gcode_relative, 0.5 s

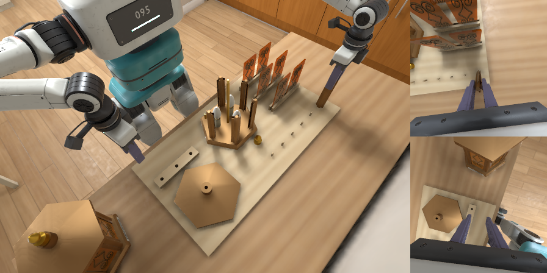R 372 -260 213, 0 0 -100, -98 -18 0, 44. L 592 428 141, 0 0 -100, -6 100 0, 20. Base. Camera 763 -265 781, -43 29 -85, 66 75 -8

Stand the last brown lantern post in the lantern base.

T2 G91 G1 X-1.9 Y-3.4 Z57.1 A0.0 B0.0 C-0.7 S9.7
